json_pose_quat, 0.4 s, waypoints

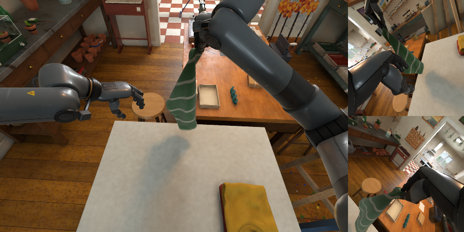R 649 -85 1286, 23 5 -97, 94 25 24, 0, tips 17 35 125, 24 52 125, 6 53 125, -13 48 121. L 484 147 1146, 10 -14 -98, -58 79 -17, 50, tips 17 -13 124, 27 -80 124, 6 -80 124, -16 -80 121. Base. Head 0 52. Camera 125 1 1568, 62 0 -79, 0 -100 0
{"right": {"position": [0.649, -0.085, 1.286], "rotation": [0.078, 0.606, 0.787, 0.091], "gripper": 0.000, "thumb": [0.017, 0.035, 0.125], "index": [0.024, 0.052, 0.125], "middle": [0.006, 0.053, 0.125], "ring": [-0.013, 0.048, 0.121]}, "left": {"position": [0.484, 0.147, 1.146], "rotation": [0.026, -0.310, 0.947, -0.083], "gripper": 0.050, "thumb": [0.017, -0.013, 0.124], "index": [0.027, -0.080, 0.124], "middle": [0.006, -0.080, 0.124], "ring": [-0.016, -0.080, 0.121]}, "base": [0.000, 0.000, 0.000], "head": [-0.001, 0.906]}

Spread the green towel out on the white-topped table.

{"right": {"position": [0.648, -0.089, 1.286], "rotation": [0.078, 0.606, 0.786, 0.092], "thumb": [0.019, 0.056, 0.118], "index": [0.023, 0.039, 0.120], "middle": [0.006, 0.047, 0.122], "ring": [-0.012, 0.048, 0.121]}, "left": {"position": [0.484, 0.145, 1.147], "rotation": [0.026, -0.310, 0.947, -0.082], "thumb": [0.017, -0.014, 0.124], "index": [0.027, -0.081, 0.125]}, "base": [0.000, 0.000, 0.054], "head": [0.001, 0.906]}
